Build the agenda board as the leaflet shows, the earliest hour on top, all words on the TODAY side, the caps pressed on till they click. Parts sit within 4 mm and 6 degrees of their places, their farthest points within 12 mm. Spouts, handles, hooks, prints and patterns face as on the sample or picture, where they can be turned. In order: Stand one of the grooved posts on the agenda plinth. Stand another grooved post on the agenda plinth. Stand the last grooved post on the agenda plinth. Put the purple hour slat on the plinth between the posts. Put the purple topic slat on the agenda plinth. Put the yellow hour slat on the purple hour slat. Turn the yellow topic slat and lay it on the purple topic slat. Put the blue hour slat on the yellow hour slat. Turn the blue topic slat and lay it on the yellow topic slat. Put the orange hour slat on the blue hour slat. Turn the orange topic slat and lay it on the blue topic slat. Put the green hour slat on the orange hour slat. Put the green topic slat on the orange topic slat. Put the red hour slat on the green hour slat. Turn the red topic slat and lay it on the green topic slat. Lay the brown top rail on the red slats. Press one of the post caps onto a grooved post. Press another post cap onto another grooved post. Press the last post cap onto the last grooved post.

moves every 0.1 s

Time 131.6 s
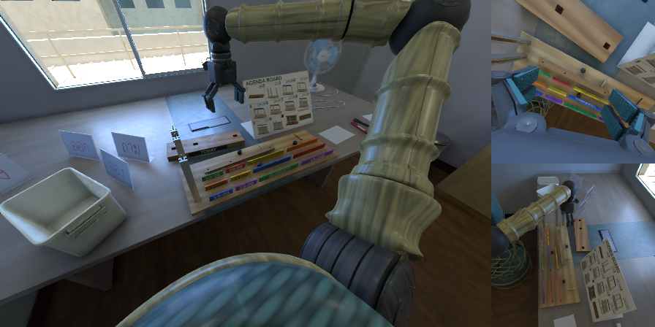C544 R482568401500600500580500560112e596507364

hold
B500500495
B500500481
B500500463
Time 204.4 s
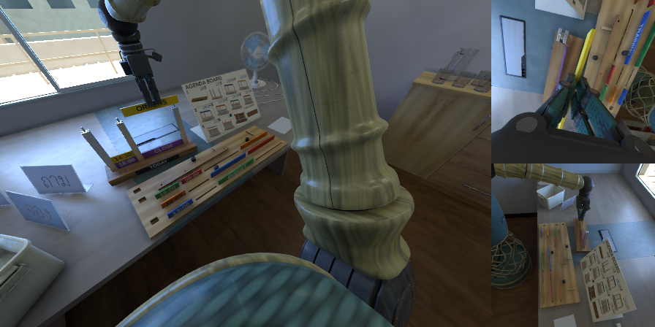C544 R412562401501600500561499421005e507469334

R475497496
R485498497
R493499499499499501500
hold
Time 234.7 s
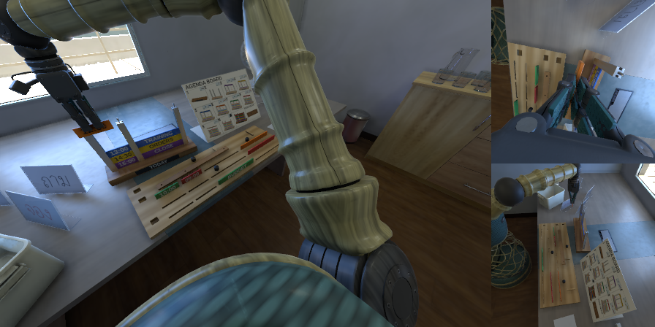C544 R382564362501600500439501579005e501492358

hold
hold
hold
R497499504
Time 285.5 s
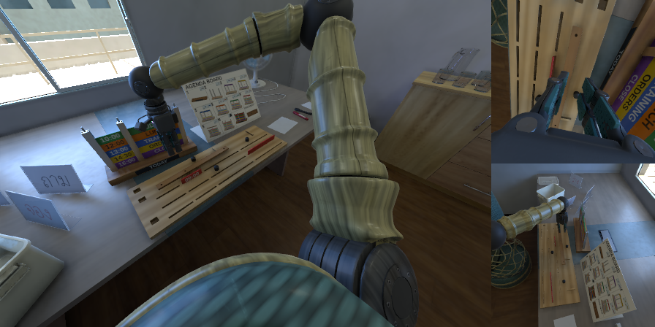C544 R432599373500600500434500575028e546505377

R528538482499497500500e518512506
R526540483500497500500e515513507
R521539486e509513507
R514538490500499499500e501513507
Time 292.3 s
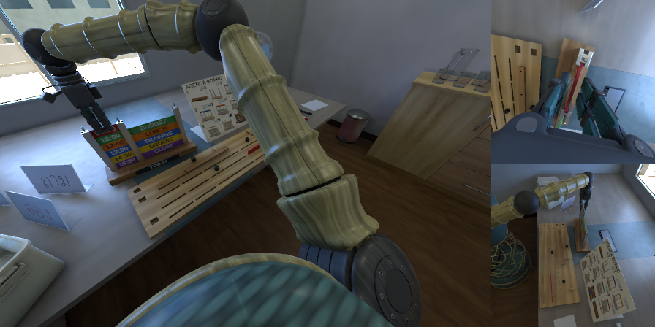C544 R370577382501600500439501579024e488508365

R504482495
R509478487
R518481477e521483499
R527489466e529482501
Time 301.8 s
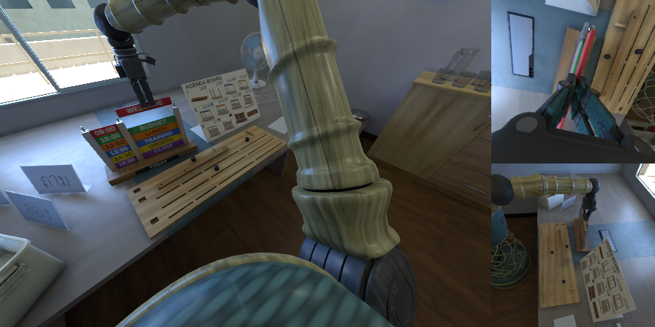C544 R404568408501600499561499421005e510486356

R500512499
R501510499
R500506500
hold
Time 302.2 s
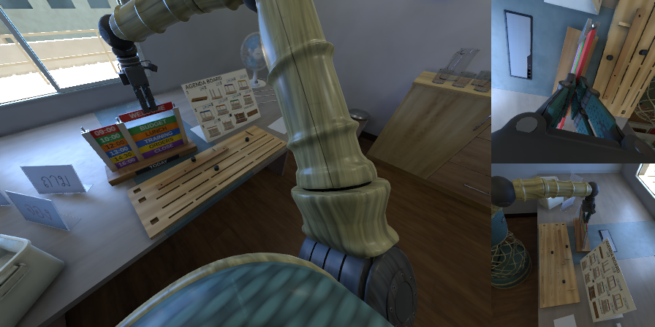C544 R404572408501600500561499421005e510487358

hold
hold
hold
R500507499
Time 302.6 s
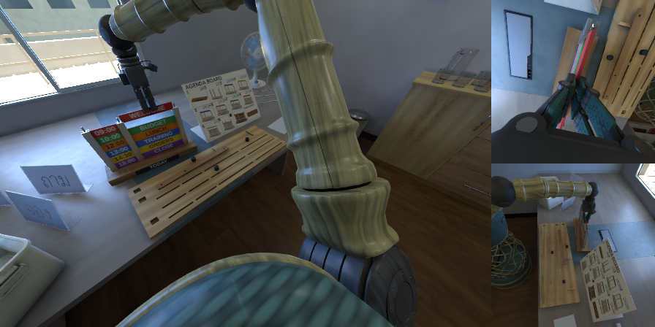C544 R404572408501600500561500421005e510487358

R500514499499500499500
R500515499
R499512499
R500505499
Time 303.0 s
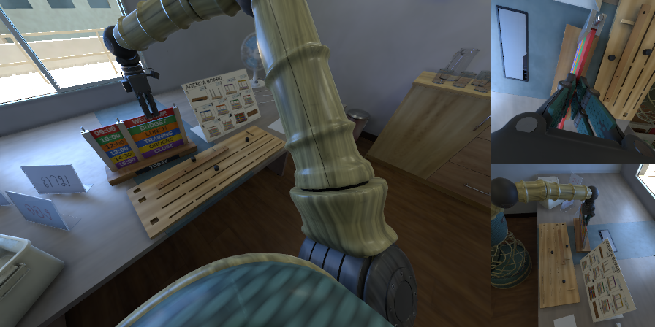C544 R404579408502600499561498421005e508489359

R500501499
hold
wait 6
R500499499500500500518
hold
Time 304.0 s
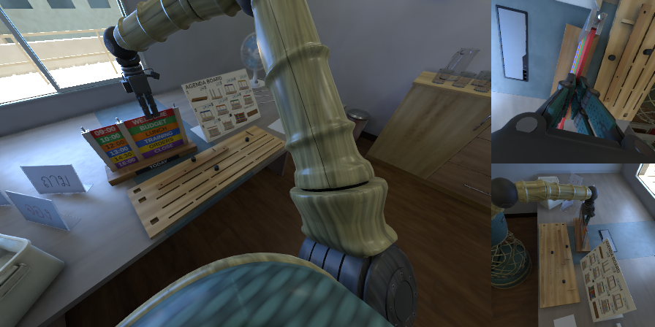C544 R404579408501600499561498421008e508489359

hold
hold
R499496500
R499489500e503499500
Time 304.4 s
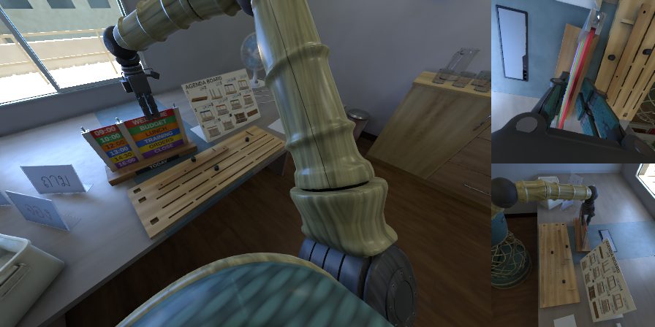C544 R404578408502600499561498421024e508489358

R503482495
R510478488
R518481477
R526489466e532478487
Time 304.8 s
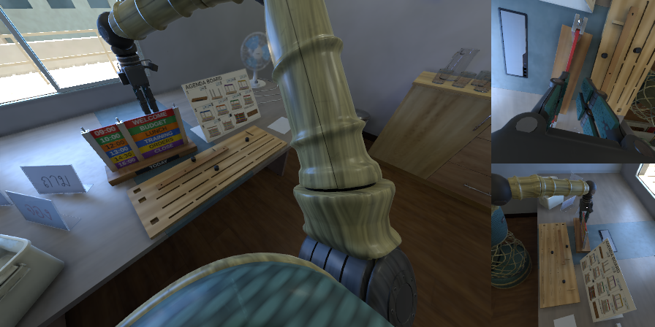C544 R408570402501600499561499421024e514483355

R532502463e537481489
R535514466500499500500e535485491
R534526474500498499512e529492496
R531537483500497499500e522500503
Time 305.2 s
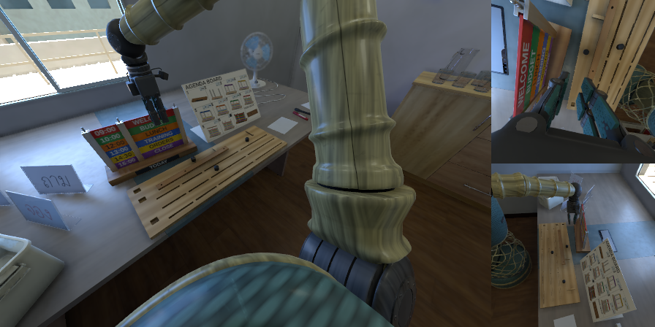C544 R422575388501600500563499422030e529476351

R529544491500497499500e516505507
R528545494500497499500e513506508
R527544494500497499500e511507509
R527545493500497499500e509507509
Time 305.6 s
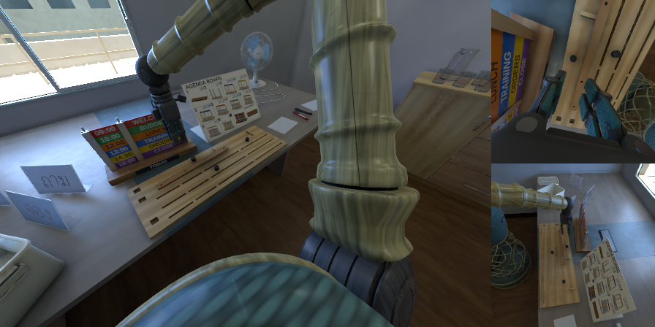C544 R434592385502600501566499425036e535479354

R525545494501497499500e505508509
R520542495501497500500
R514535496
R507525498
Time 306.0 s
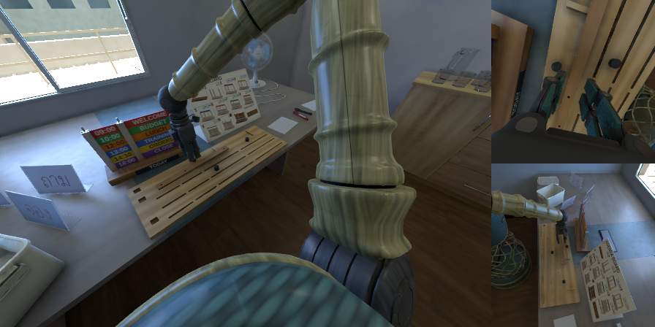C544 R444613382502600502569500428036e536482358

R502514499
hold
R500500500
hold
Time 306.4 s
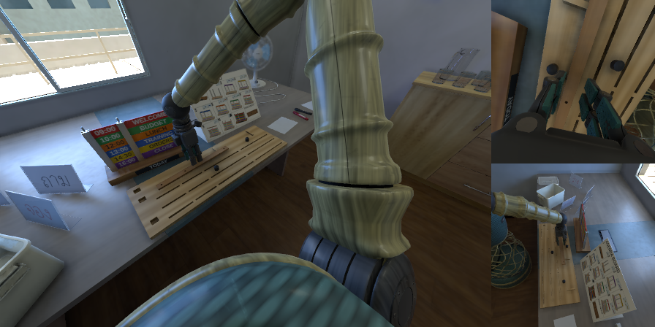C544 R445617382502600502569499427036e534483359

hold
hold
R500504500e499504504
R500509500e497505505
R500514500e493506505
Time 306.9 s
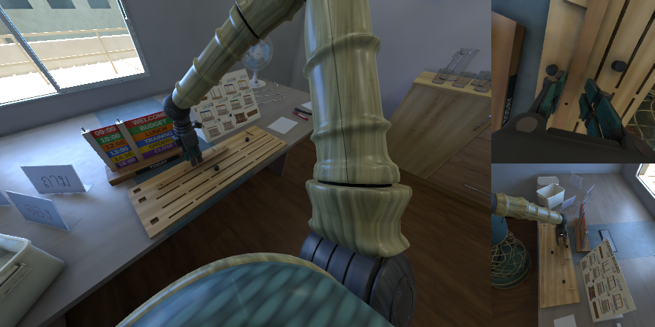C544 R445618382502600502569499427036e534484360

R499517499e491506505
R500515499
R500511500
R500505500
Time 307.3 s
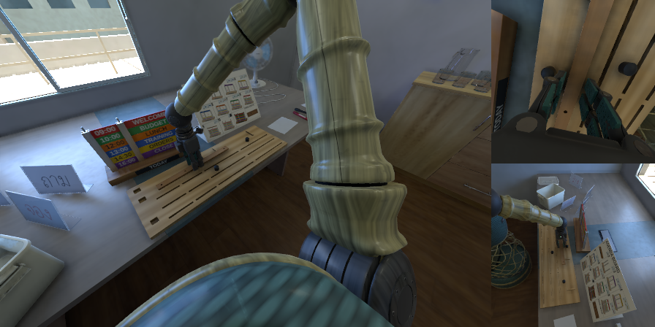C544 R445625382503600502569499427036e530486361

hold
hold
R500499499500500500464
hold
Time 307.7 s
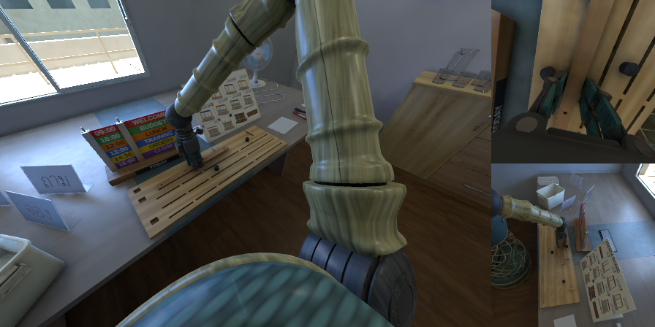C544 R445625382502600502569499427035e530486362

hold
hold
R500499500
R500494500
R499486500
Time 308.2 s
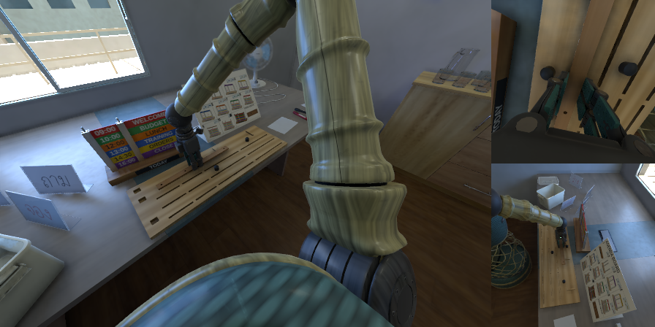C544 R445624382502600502569499427027e530486361

R498473500e512492494
R495463501e515490492
R487458502500501500500e508491491
R477458503e498492491
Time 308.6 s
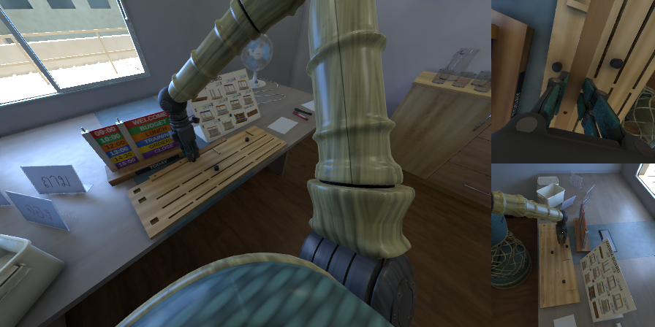C544 R442610383502600502568500427027e535482358

R469461504499502500500e489494492
R465463504e483496494
R465464505500502500500e481497494
R464465505500503501500e480497494
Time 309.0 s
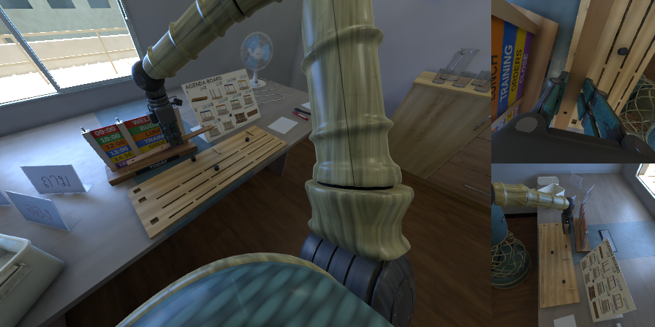C544 R430595384502600501567499426027e529479355

R464465504e479499494
R465465505500502501500e478499494
R465464505500502501500e477500494
R465465504500502501500e476500494
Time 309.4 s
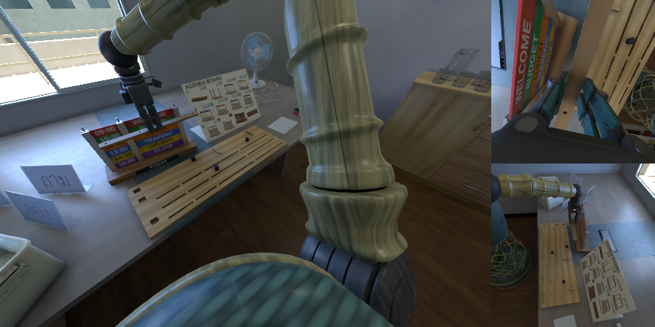C544 R412577387501600500564499423027e519479352

R467468504500502501500e476501494
R471472504500502500500e477502495
R479479503
R487487502500501501500
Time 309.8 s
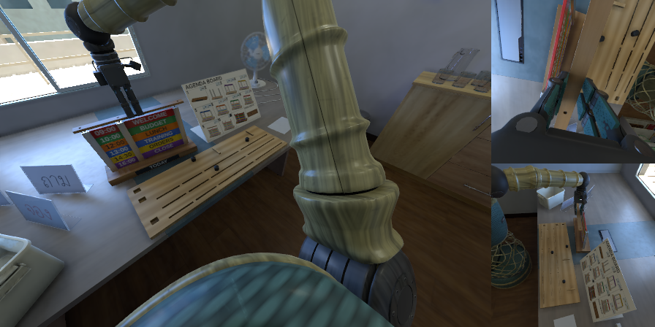C544 R400565389502600500562499421027e510480350

R494494500
hold
hold
R500499500
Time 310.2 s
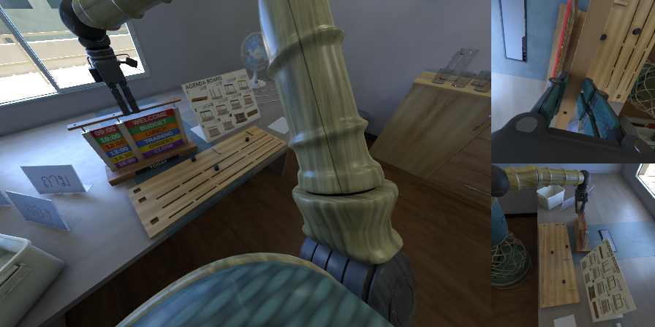C544 R398564389500600500561499421027e509480349

hold
R497498504500500499500
R492496509501500499500
R487495515501500498500
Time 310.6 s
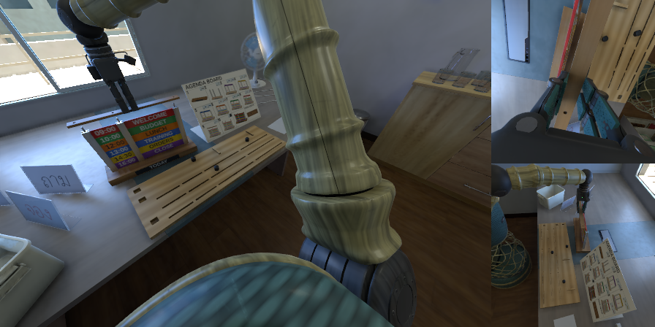C544 R396563391501600500561499421027e506481349

R485496518501500498500
R487501515502500499500e483511504
R492507511502500499500
R497509505
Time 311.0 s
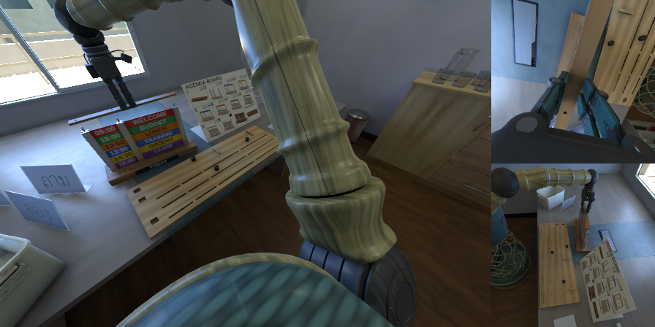C544 R391563398504600502561499421027e499485351

R499510501
R500509499
R500506500
R500505500501500499500
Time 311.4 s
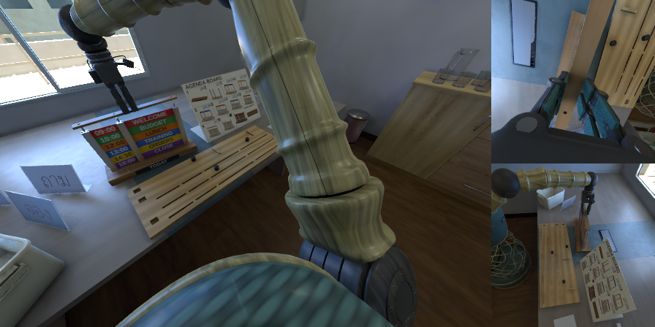C544 R391567398504600502561499421027e498486351

R500504499
R500503499
R500502500
R500503500
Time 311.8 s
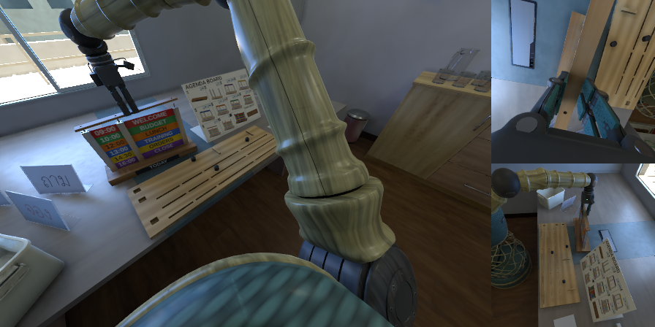C544 R391569398505600503561499421027e497486351

R500504500
R501505500
R501505500499500501500
R501504500
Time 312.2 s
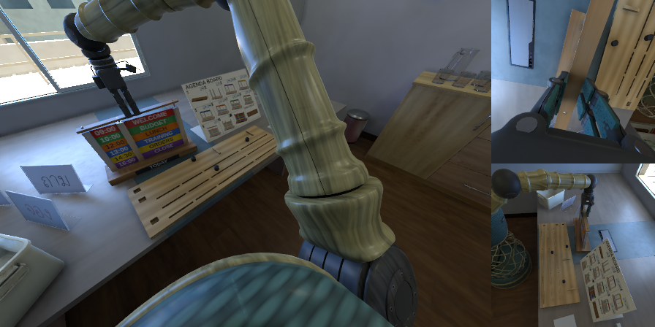C544 R391571398504600502561499421027e497487352

R501504500499500502500
hold
R500500500
hold
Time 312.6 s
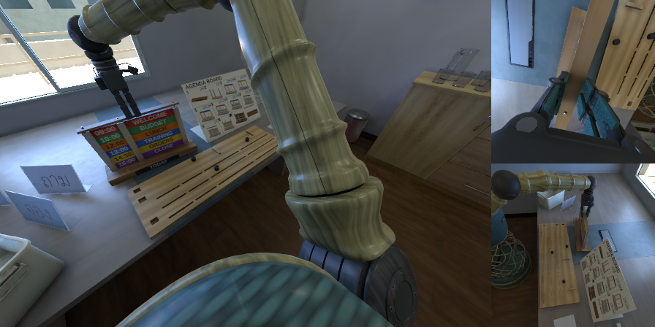C544 R391572398502600501561500421027e499487353

hold
R500504499499500501500
R499507499498500502500
R499505499
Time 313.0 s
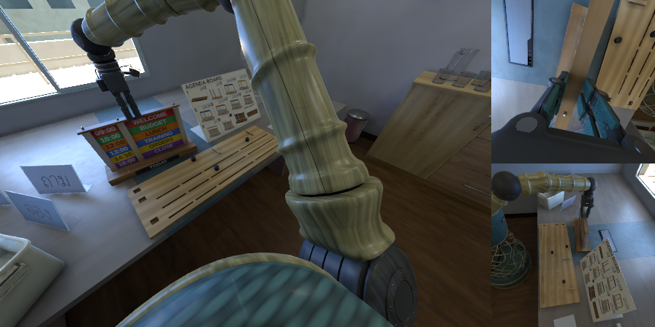C544 R391574398501600500561499421027e499488353

Re503503504
hold
hold
hold
R500500500
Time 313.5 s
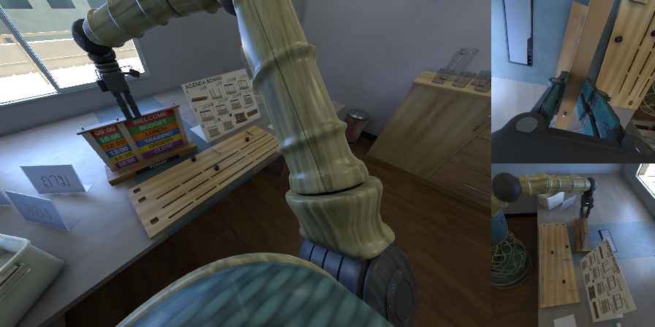C544 R391574398501600499561499421027e500488355

hold
R500501501
hold
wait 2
R500501500500500500511
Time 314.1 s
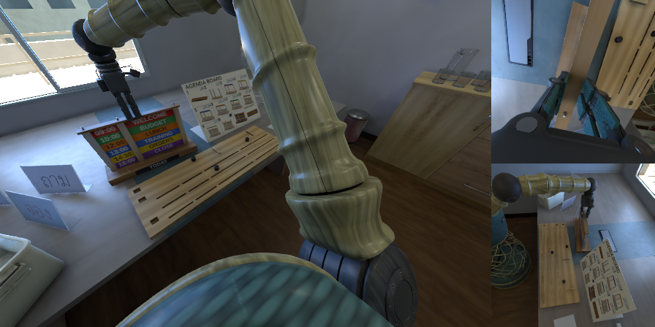C544 R391574398500600499561499421027e500488355

hold
hold
hold
R500496499
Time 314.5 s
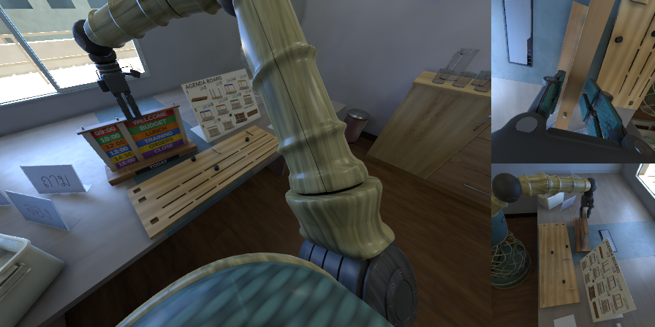C544 R391574398500600499561499421038e500489355

R500490499
R503484496
R508479490
R515483481
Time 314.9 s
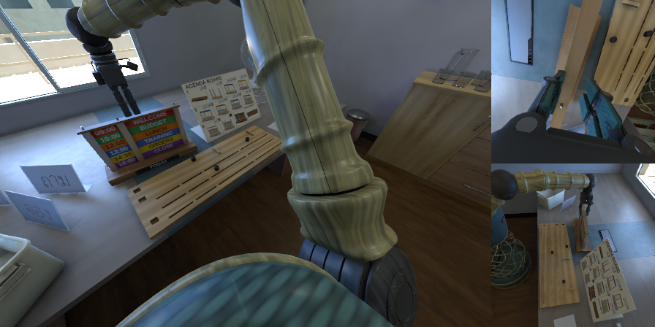C544 R394567395500600499561499421038e502485352

R524494470e527479490
R531507469500500500503e533482493
R537518478e534488498
R538528491e530495504
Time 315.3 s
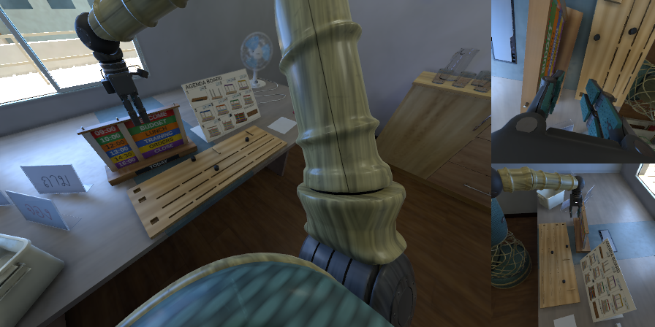C544 R408572384500600500561500421041e515477349

R535534503e525502510
R533537509e521507513
R532538512e519508514
R532538512e518509513
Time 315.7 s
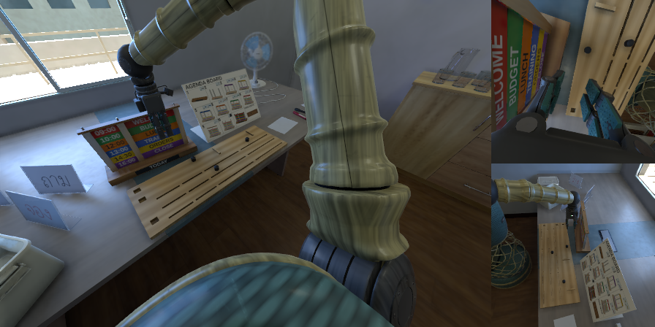C544 R423589388500600499561499421041e525480354

R532537512e517509513
R532538512e517510513
R531537512e516511513
R529538510e512512512
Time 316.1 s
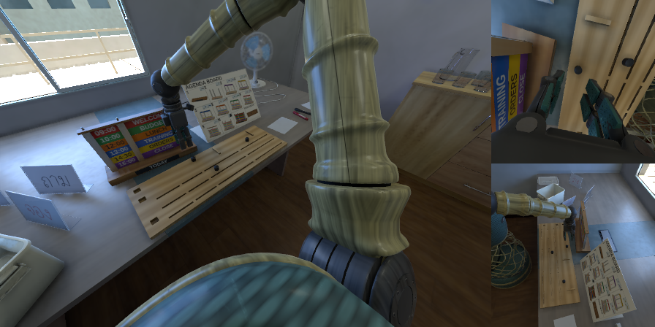C544 R437605393500600499561499421041e533484360

R524537509e507511511
R515531505e501510510
R507522503e497508507
R502513500e496504503
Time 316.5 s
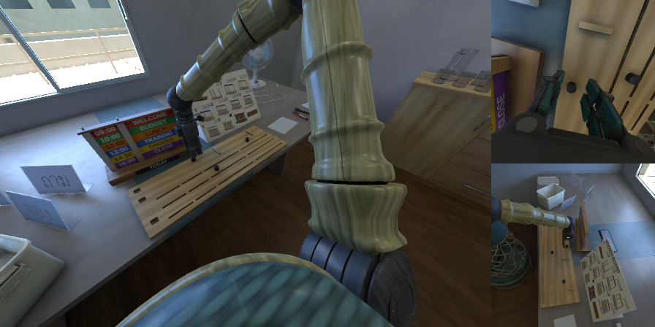C544 R442617395500600499561499421041e535489364

Re497502501
hold
hold
hold
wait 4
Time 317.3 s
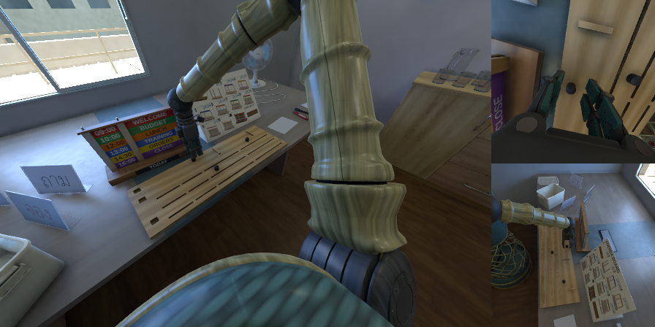C544 R442618395500600499561499421041e534489365

R499503499
R499508499
R500514500
R500516500
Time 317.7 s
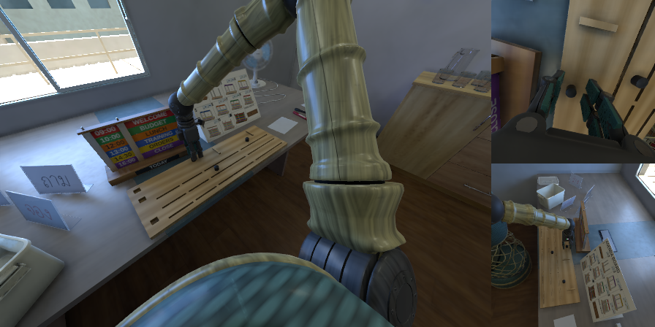C544 R442623395500600499561499421041e532490365

R500514500
R500510500e498505504
R500505499e500504503
hold
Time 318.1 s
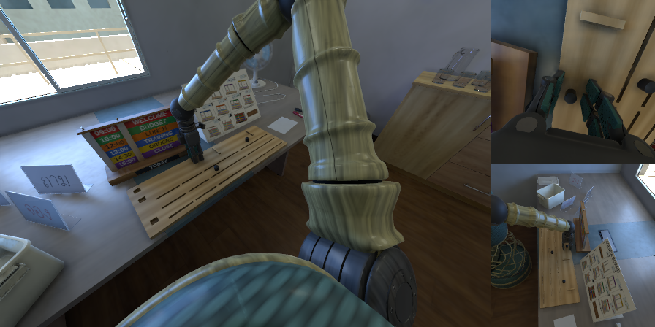C544 R442626395500600499561499421041e530492367

hold
R500499500
R500500500500499500460
R500500500
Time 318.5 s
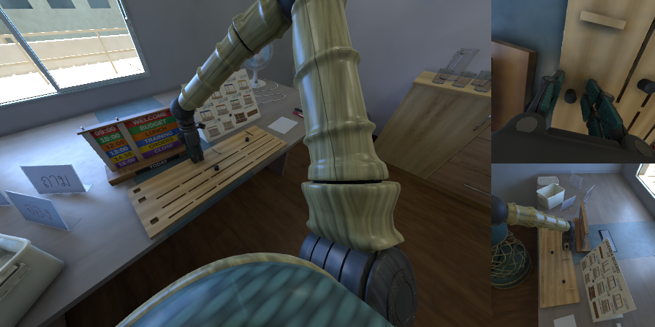C544 R442626395500600499562499421036e531492367

hold
hold
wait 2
R500498500
R500493500
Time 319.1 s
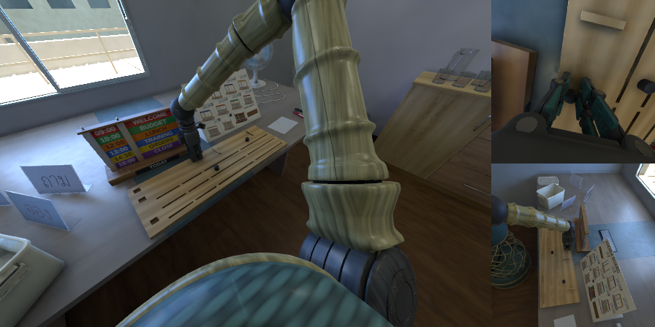C544 R442626395500600499562499421020e531492367

R499485499
R496473498500501500500e506490492
R490464495e506487490
R480462490e496487488
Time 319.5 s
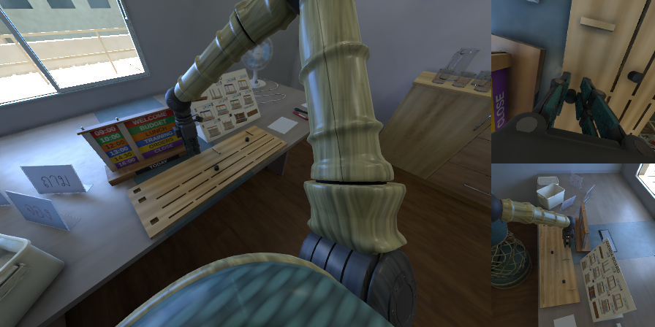C544 R440615394500600499561500421020e533488364

R471464486e486488487
R464467484e480490487
R462469482e478491488
R463470482e477492487
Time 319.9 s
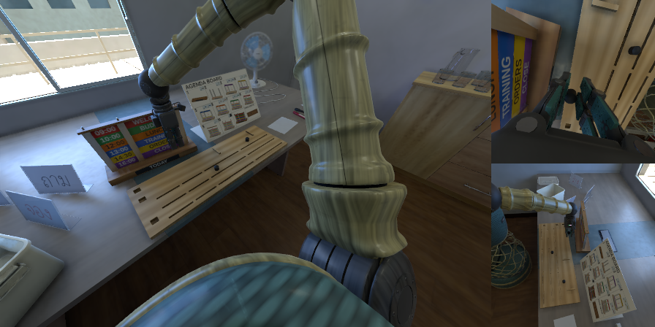C544 R428602389501600499561499421020e526483358

R463470482e477493487
R462470482e476494487
R462470482e475494487
R462470482e475495487
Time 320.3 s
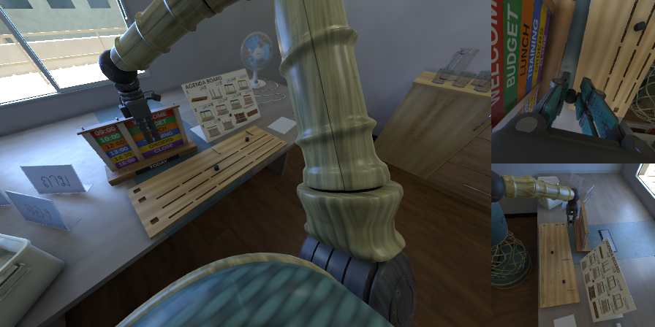C544 R411589381501600499561499421020e515480352

R462469482e475496487
R462470483e475497486
R463470483e474498486
R462470483e473500486
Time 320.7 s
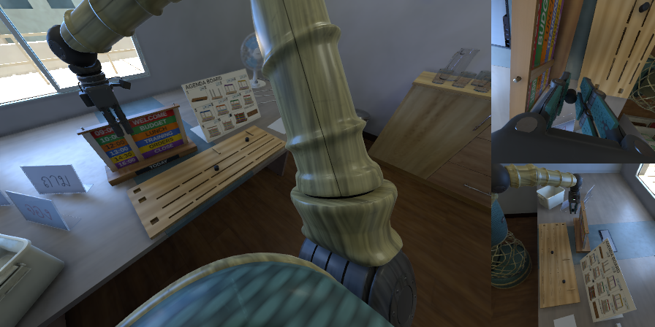C544 R393574372501600499561499421020e503478345

R461471487e471503487
R460476497e467509491
R460482509e465515496
R466492521e467521503
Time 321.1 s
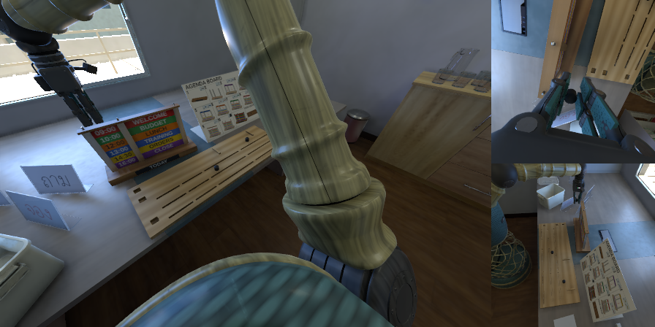C544 R375563371501600499561499421020e489482341

R474502528e473523508
R485509522e483518508
R494512510501500500500e492509505
R499508502
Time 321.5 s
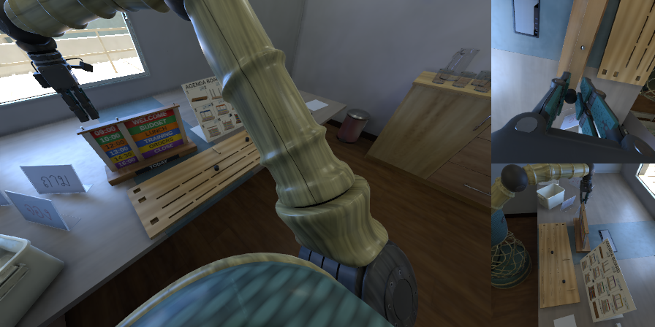C544 R368565379501600499561498421020e481490344

hold
hold
hold
hold
hold
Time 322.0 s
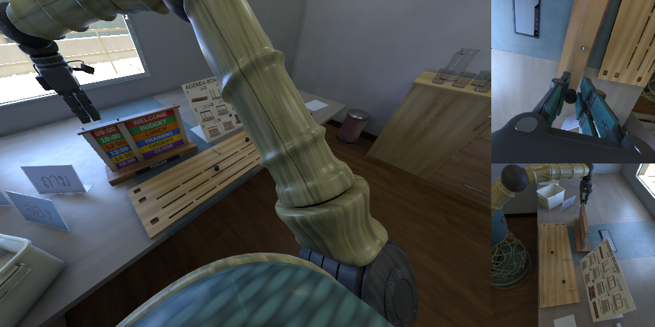C544 R367566379501600500561499421020e481490344

R495500496
R490501493
R488503491
R489504492
